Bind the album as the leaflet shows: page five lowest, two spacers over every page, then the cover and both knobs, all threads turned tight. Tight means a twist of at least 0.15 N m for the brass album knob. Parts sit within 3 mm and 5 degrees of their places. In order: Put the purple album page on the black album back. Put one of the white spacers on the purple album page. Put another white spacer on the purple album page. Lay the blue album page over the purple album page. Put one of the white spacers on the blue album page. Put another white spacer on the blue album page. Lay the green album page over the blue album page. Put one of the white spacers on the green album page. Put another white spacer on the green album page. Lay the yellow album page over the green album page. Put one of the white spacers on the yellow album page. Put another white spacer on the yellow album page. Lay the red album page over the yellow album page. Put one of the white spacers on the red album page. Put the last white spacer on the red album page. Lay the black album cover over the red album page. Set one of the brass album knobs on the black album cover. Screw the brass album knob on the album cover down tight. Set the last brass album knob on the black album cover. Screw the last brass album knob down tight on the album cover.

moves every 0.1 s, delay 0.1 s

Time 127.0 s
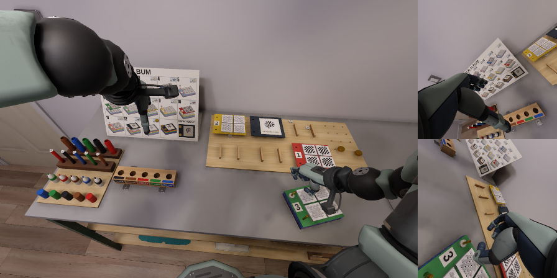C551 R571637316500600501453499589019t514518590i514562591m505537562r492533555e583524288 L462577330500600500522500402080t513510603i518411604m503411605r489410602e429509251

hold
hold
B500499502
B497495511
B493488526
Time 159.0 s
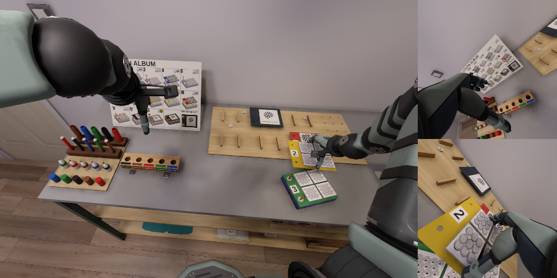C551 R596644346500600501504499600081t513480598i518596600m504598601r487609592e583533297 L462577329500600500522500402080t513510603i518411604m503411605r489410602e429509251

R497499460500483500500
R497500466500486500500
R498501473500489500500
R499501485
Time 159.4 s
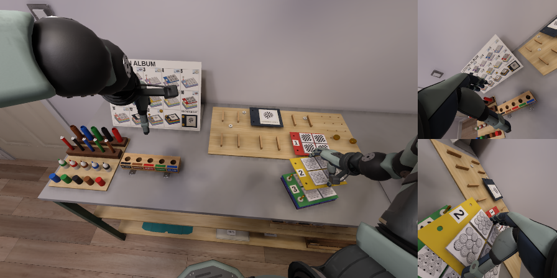C551 R596644331500600501480499598081t513480598i518596600m504598601r487609592e590533292 L462577330500600500522500402080t513510603i518411604m503411605r489410602e429509251

hold
hold
R495500494
R491500490
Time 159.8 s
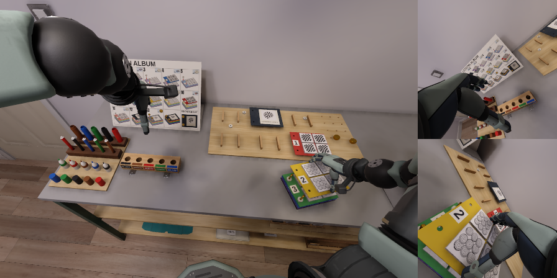C551 R595645327500600500477500597081t513480598i518596600m504598601r487609592e590533291 L462577330500600500522500402080t513510603i518411604m503411605r489410602e429509251

R491501492501501499500
R492501495
R495502498500500500500
R498502499
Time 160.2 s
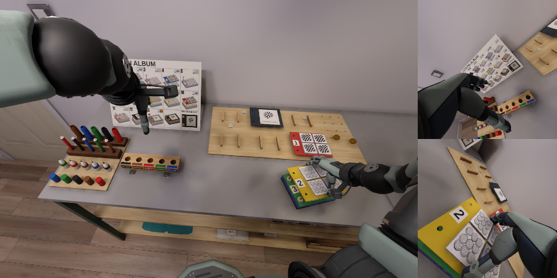C551 R592646325501600501478499598081t513480598i518596600m504598601r487609592e590533292 L462577330500600500522500402080t513510603i518411604m503411605r489410602e429509251

hold
R500501499
R499504499
R499505499
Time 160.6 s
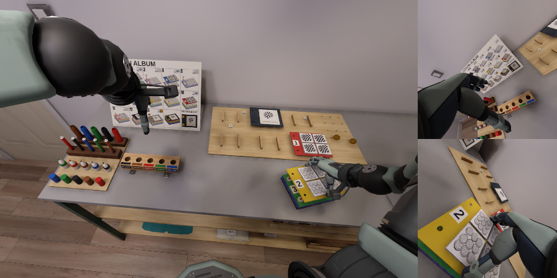C551 R592647325501600501478499598081t513480598i518596600m504598601r487609592e591535292 L462577330500600500522500402080t513510603i518411604m503411605r489410602e429509251

R500503499
hold
hold
hold
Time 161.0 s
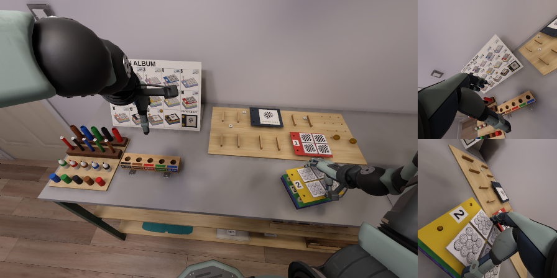C551 R592649325501600501478499598081t513480598i518596600m504598601r487609592e592536292 L462577330500600500522500402080t513510603i518411604m503411605r489410602e429509251

R498499498
R498500499
R499501499
R500502499
R499503499
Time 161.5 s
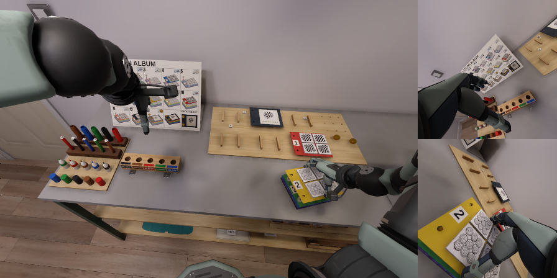C551 R592649325501600501478499598081t513480598i518596600m504598601r487609592e592536293 L462577330500600500522500402080t513510603i518411604m503411605r489410602e429509251

R499503499
hold
hold
hold
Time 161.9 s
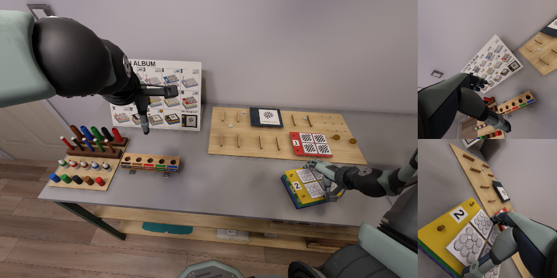C551 R592650325501600501478499598081t513480598i518596600m504598601r487609592e593537293 L462577330500600500522500402080t513510603i518411604m503411605r489410602e429509251

R500505498
R500511498
R500510499
R499506499r500504497
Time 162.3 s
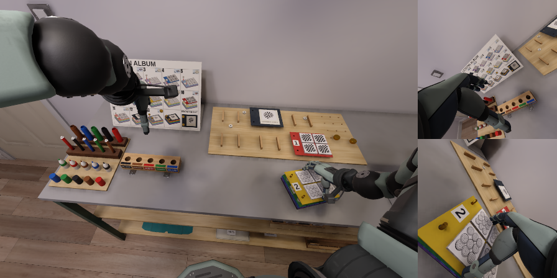C551 R592654325501600501478499598081t512481598i518596600m503597601r487609592e594541294 L462577330500600500522500402080t513510603i518411604m503411605r489410602e429509251

R499503498
R499501498r500504497
Ri500495502m500498501
hold
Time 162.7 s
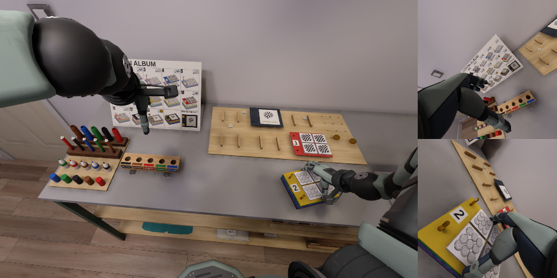C551 R592655326501600502478498598081t512481598i518596600m503597601r487614589e595542294 L462577330500600500522500402080t513510603i518411604m503411605r489410602e429509251

Rt501505503i500496502
Rt500502501i500499501m500499500
Rt500500499i500500499m500501500
Rt499499499i500500499m500501499
Rt500499499i500501499m500501499r500501499
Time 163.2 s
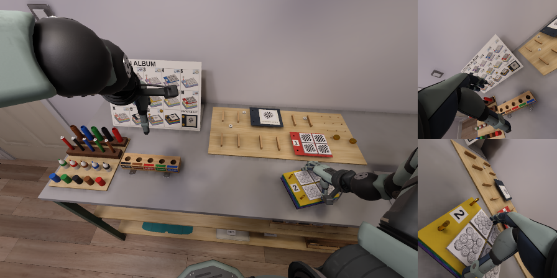C551 R592655326501600502478498598081t512480597i518597599m503598600r487614589e595542294 L462577330500600500522500402080t513510603i518411604m503411605r489410602e429509251

Rt500499499m500501499r500502498
Rt500497498i500504498m500504498r500503497
Rt500495497i500506496m500507496r501499499
Rt501496498m500507496r502496502
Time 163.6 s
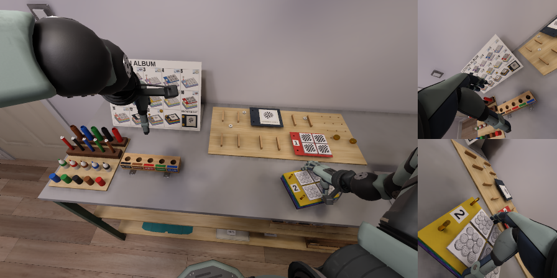C551 R592655325501600501478499598081t511477595i518601597m503602597r487616586e595542294 L462577330500600500522500402080t513510603i518411604m503411605r489410602e429509251

Rm500503498r502494504
Rr501493504
Rr501494503
Rr500496502
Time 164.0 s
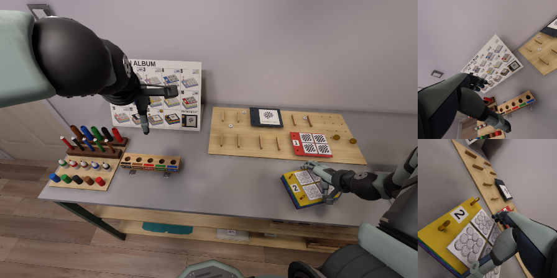C551 R592655325501600501478499598081t512474594i518604595m503605595r489607592e595542294 L462577330500600500522500402080t513510603i518411604m503411605r489410602e429509251

Rr500498501
hold
R499497499t500499499
R499489499
R499480499
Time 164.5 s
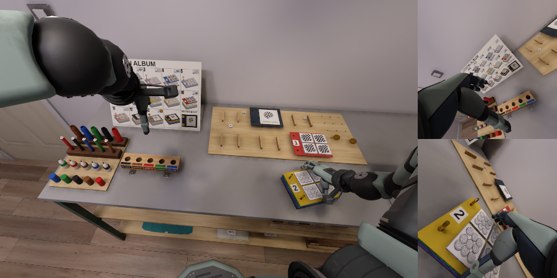C551 R592653325501600501478499598081t513474594i518604595m503605595r489606592e594540294 L462577330500600500522500402080t513510603i518411604m503411605r489410602e429509251

R499474499
R499474499
R499483499
R500494499
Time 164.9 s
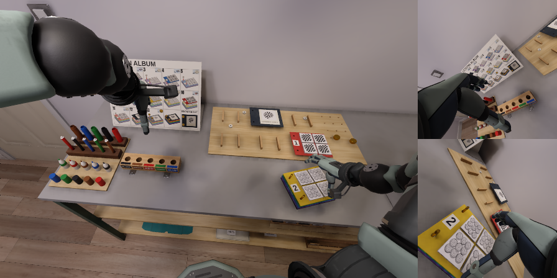C551 R592644325501600501478499598081t513474593i518604595m503605595r489606592e589531291 L462577330500600500522500402080t513510603i518411604m503411605r489410602e429509251

hold
hold
hold
Rt500502502i499498502m500494502r500498501
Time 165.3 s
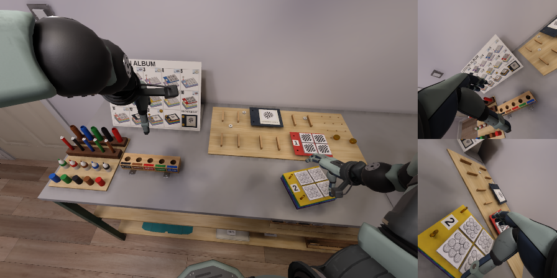C551 R592644325501600501478499598081t513474593i518604595m503605595r489606592e589531291 L462577330500600500522500402080t513510603i518411604m503411605r489410602e429509251

Rt500506505i497494505m500468503r499484505
Rt501511507i496488507m501442487r500445498
Rt501512507i496487507m502444471r502435476
Rt501510505m502467467r503452461
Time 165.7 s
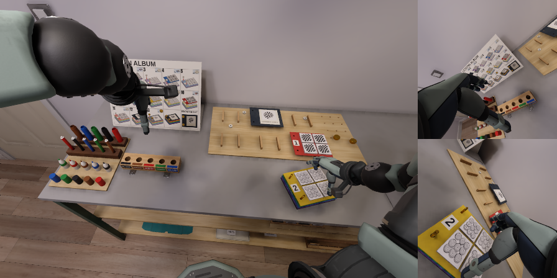C551 R592644325501600501478499598075t513483600i514594602m504548584r489552590e589531291 L462577330500600500522500402080t513510603i518411604m503411605r489410602e429509251

Rt500506503
Rt499503501
Rm500499497r500499494
R498499500t500502501i500498501r500500496
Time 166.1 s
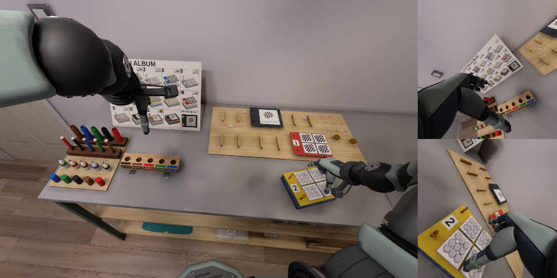C551 R592644325501600501478499598061t513490603i513589604m505537564r491533559e589531291 L462577330500600500522500402080t513510603i518411604m503411605r489410602e429509251

R490500509t500505501i500495501
R481502519t500508501i500492501m500500499
R473504527501501500500t500510497i500491496
R468504533501502500500t500510493i500490491
